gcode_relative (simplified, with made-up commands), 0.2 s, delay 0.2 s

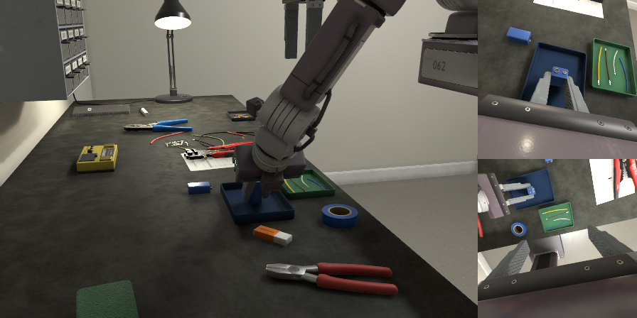R 371 -246 276, 0 0 -100, 0 -100 0, 110. L 480 -163 32, 0 -70 -71, -100 0 0, 25. Camera 666 584 344, -19 -93 -31, -98 20 -1

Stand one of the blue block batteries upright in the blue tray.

T2 G91 G1 X-0.3 Y0.3 Z0.0 A0.0 B0.0 C0.0 S54.4
